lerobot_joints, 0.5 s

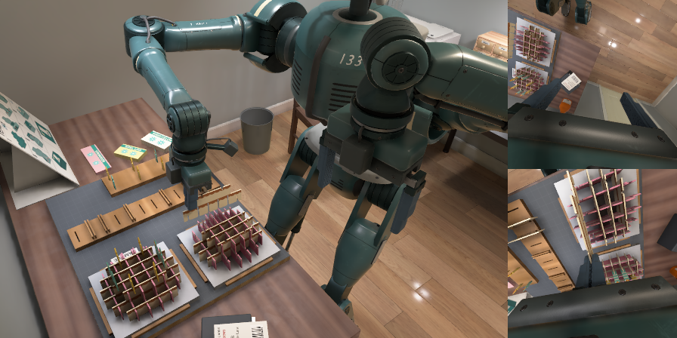R joints 96 27 -100 104 -91 82 -90, 440 -74 152, 7 -2 -100, 24 97 -1, 2. L joints 133 57 -104 103 -63 107 -133, 395 284 383, 0 0 -100, 0 100 0, 110. Torso joints 391. Base. Camera 778 477 771, -53 -56 -64, -73 69 0
{"right_j1.pos": 96.0, "right_j2.pos": 27.0, "right_j3.pos": -100.1, "right_j4.pos": 103.5, "right_j5.pos": -90.5, "right_j6.pos": 81.9, "right_j7.pos": -89.8, "right_grip.pos": 2, "left_j1.pos": 132.6, "left_j2.pos": 57.5, "left_j3.pos": -103.7, "left_j4.pos": 103.2, "left_j5.pos": -62.6, "left_j6.pos": 106.7, "left_j7.pos": -132.9, "left_grip.pos": 100, "t1.pos": 391.1, "forward.pos": 0.0, "left.pos": 0.0, "turn_left.pos": 0.0}

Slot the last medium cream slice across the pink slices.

{"right_j1.pos": 95.0, "right_j2.pos": 25.7, "right_j3.pos": -100.2, "right_j4.pos": 103.8, "right_j5.pos": -91.4, "right_j6.pos": 80.8, "right_j7.pos": -92.5, "right_grip.pos": 0, "left_j1.pos": 132.6, "left_j2.pos": 57.5, "left_j3.pos": -103.7, "left_j4.pos": 103.2, "left_j5.pos": -62.6, "left_j6.pos": 106.7, "left_j7.pos": -132.9, "left_grip.pos": 100, "t1.pos": 391.1, "forward.pos": -0.1, "left.pos": 0.0, "turn_left.pos": 0.0}
